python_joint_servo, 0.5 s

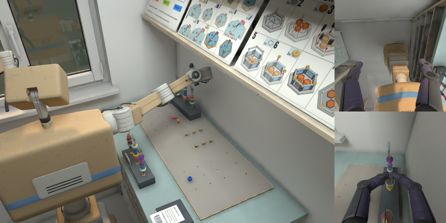R joints 76 55 64 38 19 -100 -5, 397 -781 207, 82 8 -57, 6 -100 -5, 1, tips 0 -8 145, 0 9 146. L joints 157 -8 -144 77 -35 76 -88, 397 98 321, 0 0 -100, 0 -100 0, 126, tips 0 75 146, 0 -74 147. Torso joints 473. Base. Camera -926 -87 1001, 77 -32 -56, -42 -91 -5
right.servo_j([1.335, 0.952, 1.112, 0.669, 0.339, -1.745, -0.080])
right.gripper.move(0.001)
right.move_thumb(0.000, -0.008, 0.145)
right.move_index(0.000, 0.009, 0.146)
left.servo_j([2.743, -0.140, -2.508, 1.349, -0.617, 1.321, -1.541])
left.gripper.move(0.126)
left.move_thumb(0.000, 0.075, 0.146)
left.move_index(0.000, -0.074, 0.147)
torso.move(0.473)
base.move(0.000, 0.000, 0.000)

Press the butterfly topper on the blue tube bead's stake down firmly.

right.servo_j([1.324, 0.939, 1.046, 0.678, 0.365, -1.763, -0.033])
right.gripper.move(0.000)
right.move_thumb(0.000, 0.003, 0.140)
right.move_index(0.000, -0.008, 0.137)
